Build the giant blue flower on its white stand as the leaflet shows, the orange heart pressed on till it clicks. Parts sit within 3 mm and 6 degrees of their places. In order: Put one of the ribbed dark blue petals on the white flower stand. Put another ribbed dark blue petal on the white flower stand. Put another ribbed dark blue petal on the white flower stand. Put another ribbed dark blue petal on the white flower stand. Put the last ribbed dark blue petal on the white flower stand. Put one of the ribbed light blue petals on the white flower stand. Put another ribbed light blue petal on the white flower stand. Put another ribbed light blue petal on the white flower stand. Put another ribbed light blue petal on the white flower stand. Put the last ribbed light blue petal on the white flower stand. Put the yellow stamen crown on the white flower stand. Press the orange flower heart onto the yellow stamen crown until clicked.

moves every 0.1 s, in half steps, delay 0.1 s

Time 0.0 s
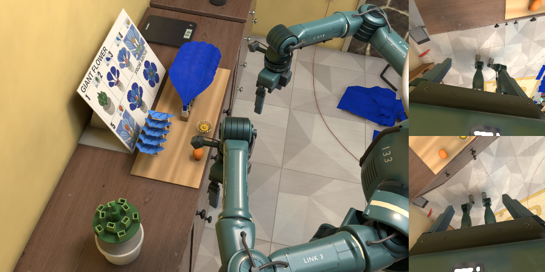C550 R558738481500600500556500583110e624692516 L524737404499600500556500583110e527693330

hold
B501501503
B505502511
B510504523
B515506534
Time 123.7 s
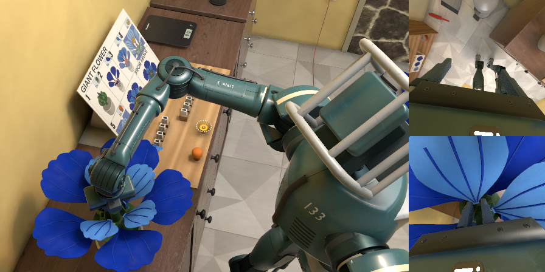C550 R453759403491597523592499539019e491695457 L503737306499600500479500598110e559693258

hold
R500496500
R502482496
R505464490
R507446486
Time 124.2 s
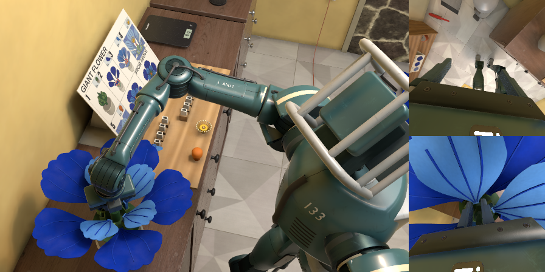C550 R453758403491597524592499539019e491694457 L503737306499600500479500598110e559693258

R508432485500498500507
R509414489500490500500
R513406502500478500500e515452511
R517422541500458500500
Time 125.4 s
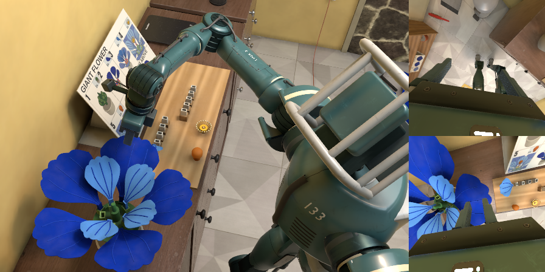C550 R464730439476597503513500599026e518692499 L503737306499600500479500598110e559693258

R523532608501420499500
R519558598504418499500
R516578582503420500500
R517594570503420500500
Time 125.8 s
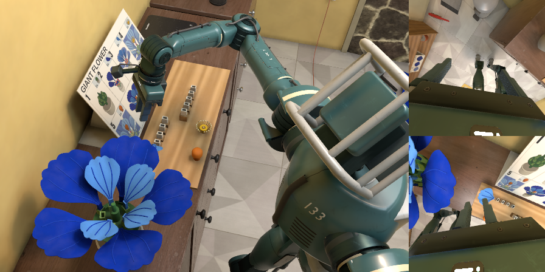C550 R469738462480597489454500589026e538702512 L503737306499600500479500598110e559693258

R516602563503420500500
R513606558503422500500
R512610553503428500500
R512606540503446500500
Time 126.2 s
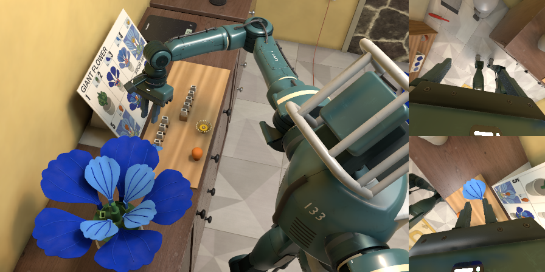C550 R472759476490598481413500549026e547706515 L503737306499600500479500598110e559693258

R507600529503466500500
R502588514501482501500
R501574504501494501500
R500558500
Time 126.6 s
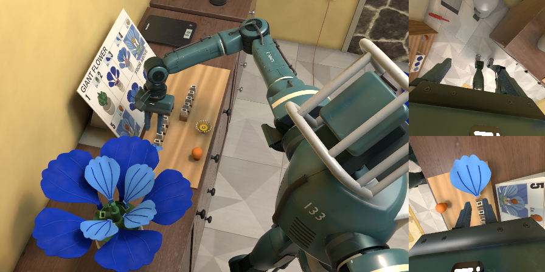C550 R474780483496598479402500522026e546707515 L503737306499600500479500598110e559693258

R500540500
R500522500
hold
hold
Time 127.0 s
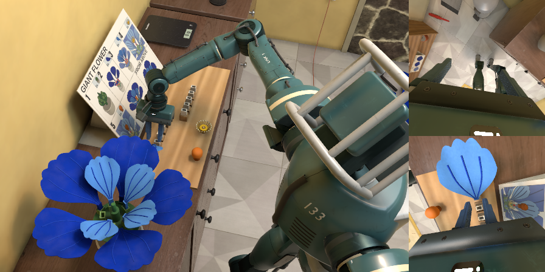C550 R474790483496598480402500522026e543707514 L503737306499600500479500598110e559693258

hold
hold
R500516500
R500534500499500499500
R500542500
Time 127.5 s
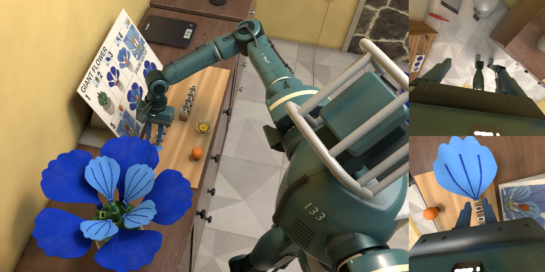C550 R474792483496598480402500522026e543707514 L503737306499600500479500598110e559693258

R499536499
R500526500
R500516500
hold
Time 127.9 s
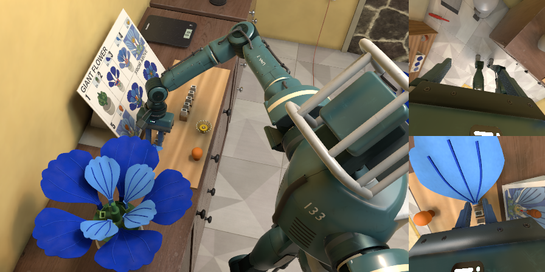C550 R474799483496598479402501522026e539709512 L503737306499600500479500598110e559693258

R500504500
R500500500500500500496
hold
R500500500500500500496
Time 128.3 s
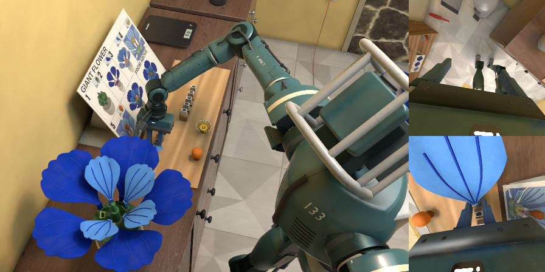C550 R474800483496598479402501522022e539709512 L503737306499600500479500598110e559693258

hold
R500500500500500500496
hold
R500500500500500500496
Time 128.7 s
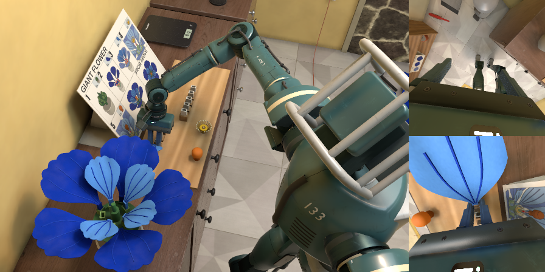C550 R474800483496598479402501522014e539709512 L503737306499600500479500598110e559693258

hold
R499500501500502500497
hold
hold
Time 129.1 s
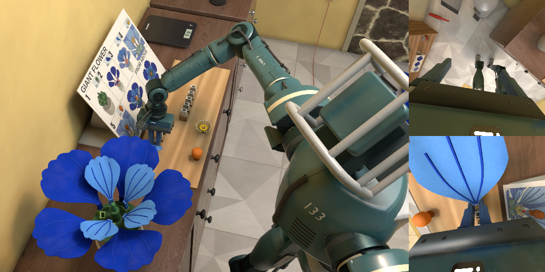C550 R474800483496598479403501522011e539709512 L503737306499600500479500598110e559693258

R499500501497500503500
R497498503493500504500
R499494501
R499490501
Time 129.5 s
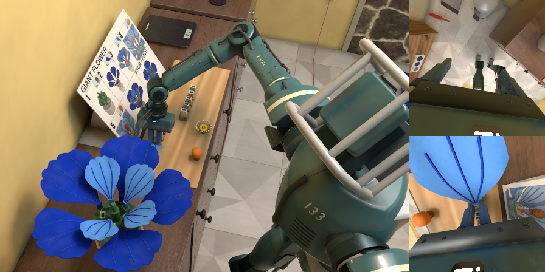C550 R474800483495597476403501522011e540709513 L503737306499600500479500598110e559693258

R500486500
R500484500
R500488500
hold
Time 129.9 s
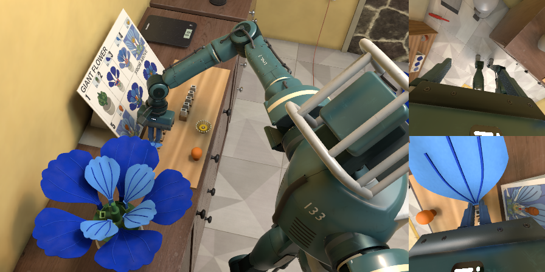C550 R474797483495597476403500522011e541708513 L503737306499600500479500598110e559693258

hold
hold
R500484500
R500464500
R500444500
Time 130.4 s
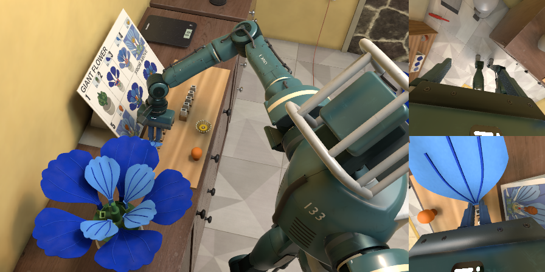C550 R474795483495597476403500522011e542708513 L503737306499600500479500598110e559693258

R500428497
R499410493499504499500
R497394484499512499500
R493388471500522500500
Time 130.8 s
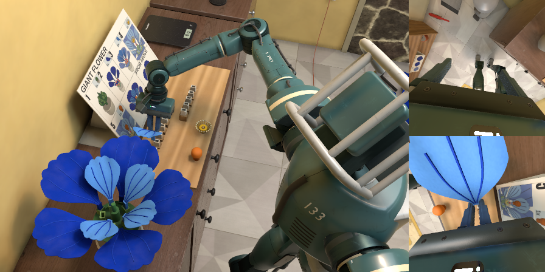C550 R474780483495597476403500524011e547706515 L503737306499600500479500598110e559693258

R490384461500532500500
R486384451499538499500
R485386447499540499500
R484386445499540499500
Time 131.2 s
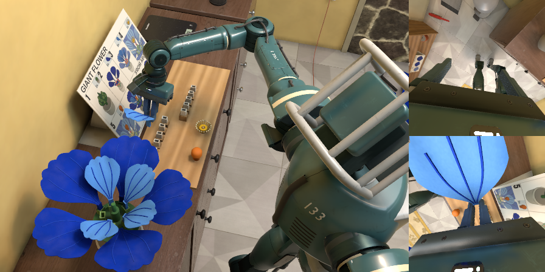C550 R471755475489597478410500544011e547705515 L503737306499600500479500598110e559693258

R484388442499540499500
R480400429499540499500e436474473
R474416413500542500500e428464467
R471446398500540500500
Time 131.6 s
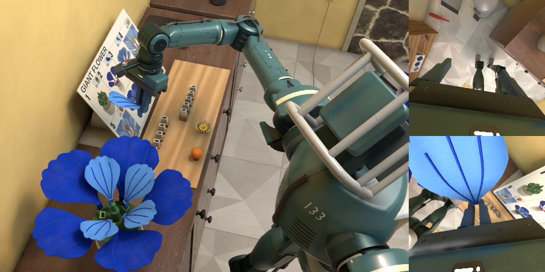C550 R468731462483597482428501569011e536702511 L503736306499600500479500598110e559693258

R469474386499540499500
R468492379499540499500
R468498379500540500500
R468500376499542501500
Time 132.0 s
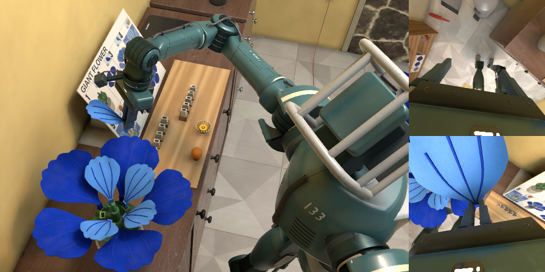C550 R461723438479597488452500588011e518694500 L503737306499600500479500598110e559693258

R468502379497540500500e427468405
R468508379497538500500
R469516383499534501500
R477546408500522500500
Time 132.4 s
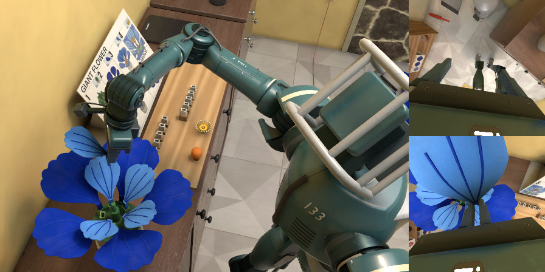C550 R454724412476597495480500598011e501688479 L503737306499600499479500598110e559693258

R484574437500512500500
R490584471
R495578491e494528500
R500562500
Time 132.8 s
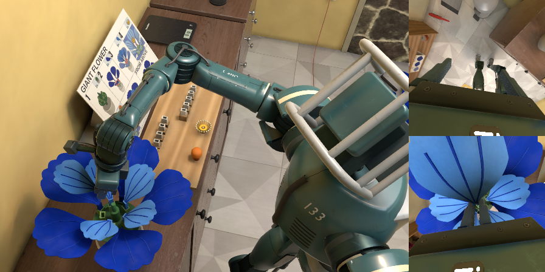C550 R450737397476597499491499600011e494692466 L503737306499600500479500598110e559693258

R500546500
R500524500
hold
R501500501
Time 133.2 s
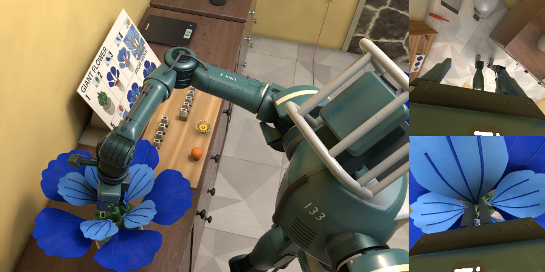C550 R450747397476597498491500600011e493696467 L503737306499600500479500598110e559693258

hold
R499502501
R497504500
R499508499
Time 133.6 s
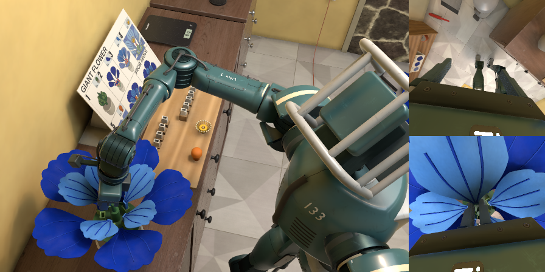C550 R450748397476597498491500600011e494696467 L503737306499600500479500598110e559693258

R500512500
R500512500
R499512501
R500512500
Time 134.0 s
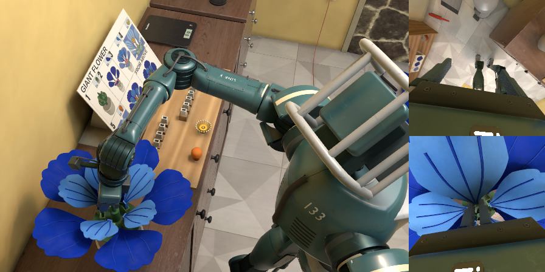C550 R450750397476597498491500600011e493697467 L503737306499600500479500598110e559693258

R500512500500500497500
R499512499
R499510499
R500510500
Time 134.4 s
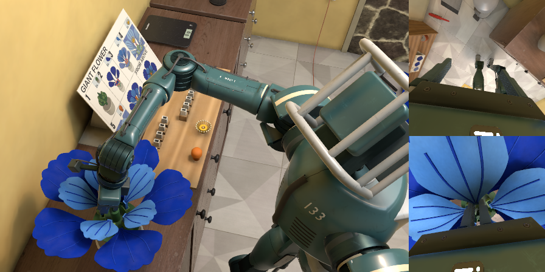C550 R450752397477597498491500600011e493698467 L503737306499600500479500598110e559693258

R500510500
R500510500
R500510500
R500510500
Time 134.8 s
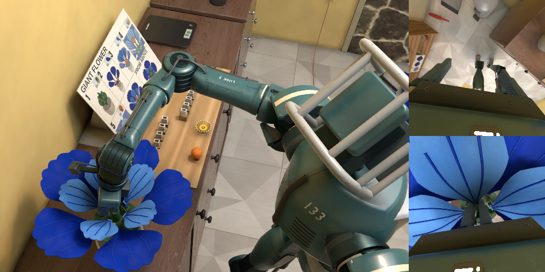C550 R449754397477597498491500600011e493699467 L503737306499600500479500598110e559693258

R500510500
R500510500
R500510500
R500510500
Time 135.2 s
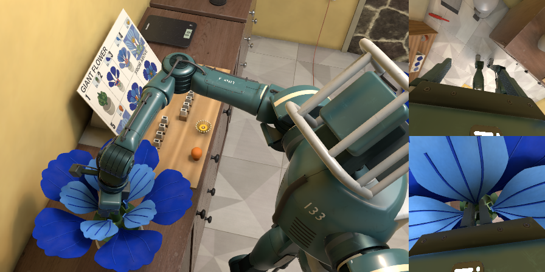C550 R450757397477597498491500600011e493700466 L503737306499600500479500598110e559693258

R500510500
R500510500500500500508
hold
hold
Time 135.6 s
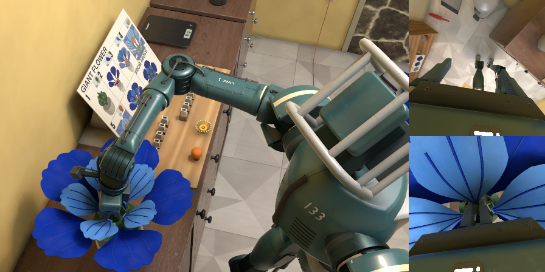C550 R450759397477597498491500600017e493701466 L503737306499600500479500598110e559693258

hold
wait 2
R506482500
R511460501
R514440501e505468506
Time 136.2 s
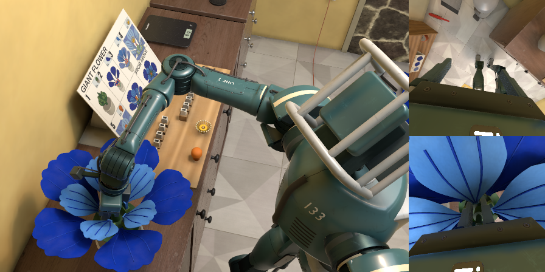C550 R450758397477597498491500600019e493701467 L503737306499600500479500598110e559693258

R517426504500500500540e508460509
R528412513500500500540e513458518
R538406528500500497540e519458528
R549426558502500496540
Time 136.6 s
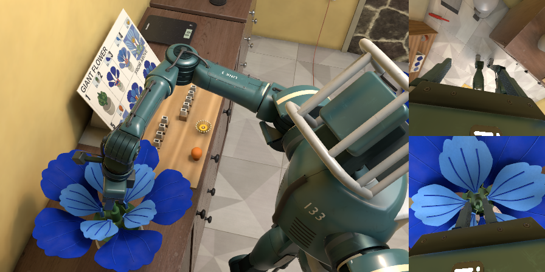C550 R454742398476597498491500600031e495693469 L503737306499600500479500598110e559693258

R557452589500500494500
R559480606502500493500
R558494614502500493500
R559502616501500492500
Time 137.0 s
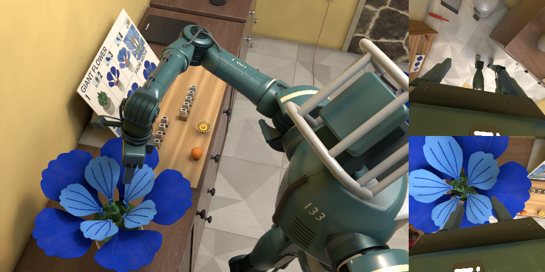C550 R466731415479598498491500600067e504690485 L503737306499600500479500598110e559693258

R559502616501500492500
R561504617502500493500
R559510616502500493500
R557524613502500490500
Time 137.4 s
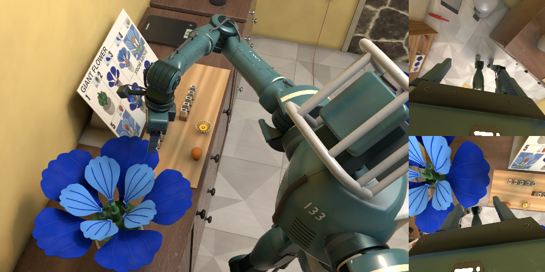C550 R478731439484599498491500600071e523696503 L503737306499600500479500598110e559693258

R555540611502500490500
R552556604502500493500
R549568598502502493500
R549576595502502493500e611534517 Le500498500
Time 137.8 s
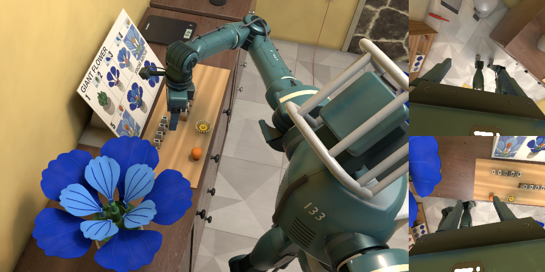C550 R490738462490599499490500600071e547704515 L503737306499600500479500598110e559693258

R547576592502500493500e606532508
R545576591502500493500e599524501
R548578594502500493500e593516493
R548576591502500493500
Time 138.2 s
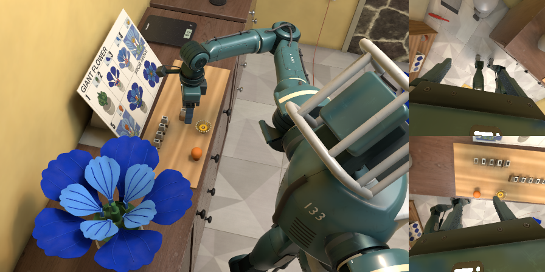C550 R501755482495600499491501600071e570711517 L503737306499600500479500598110e559693258

R546576588502500493500
R540578579
R533582567e536506489
R521580542501500499500e514508495
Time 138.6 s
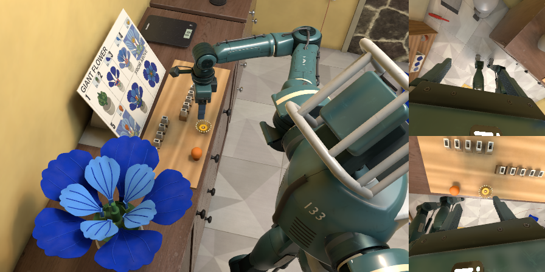C550 R511772501499600499490501600071e585711514 L503737306499600500479500598110e559693258

R510574520
R501558507
R499542501
R500524500
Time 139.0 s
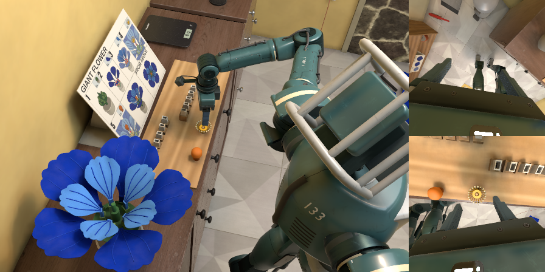C550 R514787507500600500490500600071e586712514 L503737306499600500479500598110e559693258

hold
hold
hold
hold
R499508499500502500500
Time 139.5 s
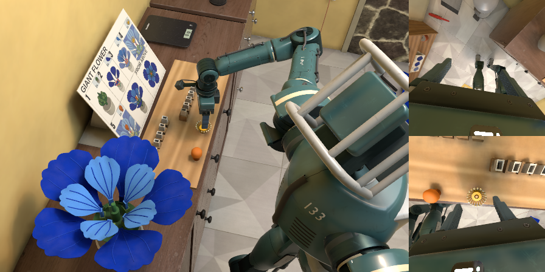C550 R514791507500600500490500600071e585712514 L503737306499600500479500598110e559693258

R499518499
R500528500500502497500
R500532500e484504503
R500534500500500500500e490510501
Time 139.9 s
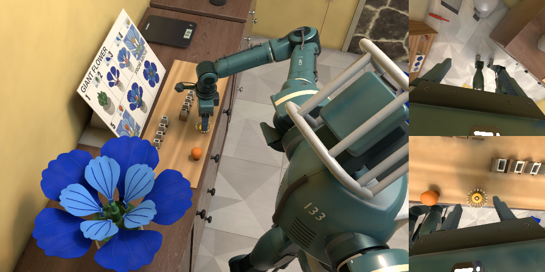C550 R514794507501600500492500600071e583712515 L503737306499600500479500598110e559693258

R499530501
R500524500
R500516500
R500508500
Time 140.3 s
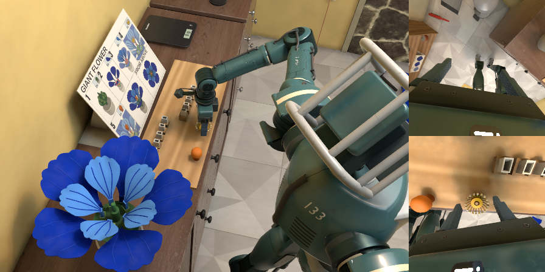C550 R514801507501600500492500600071e580713515 L503737306499600500479500598110e559693258

hold
hold
R500500500500500500497
hold
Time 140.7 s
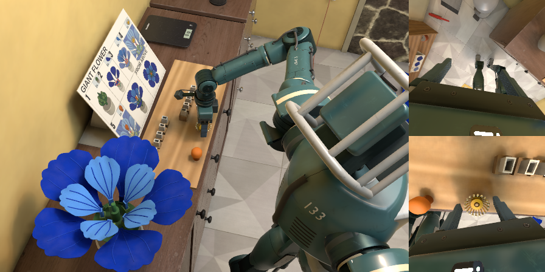C550 R514802507501600500492500600071e580713515 L503737306499600500479500598110e559693258

R500500500500500500497
hold
R500500500500500500497
hold
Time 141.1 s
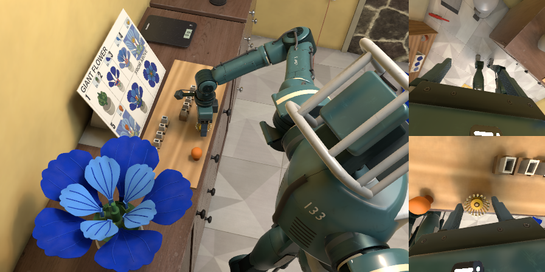C550 R514802507501600500492500600065e580713515 L503737306499600500479500598110e559693258

R500500500500500500497
hold
R500500500500500500497
hold
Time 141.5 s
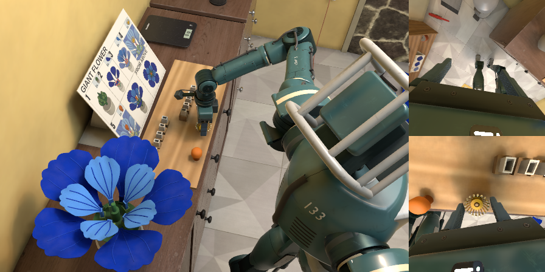C550 R514802507501600500492500600059e580713515 L503737306499600500479500598110e559693258

R500500500500500500497
hold
R500498500
R500496500
R500494500
R500486500
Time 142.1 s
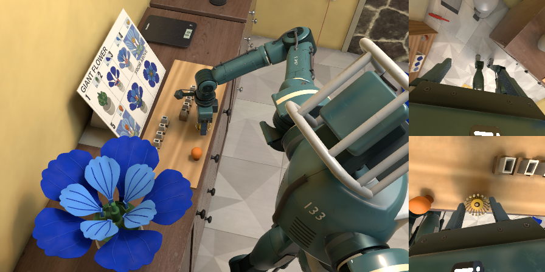C550 R514801507501600500492500600056e580713515 L503737306499600500479500598110e559693258

R500478500
R500482500
R501494499
hold
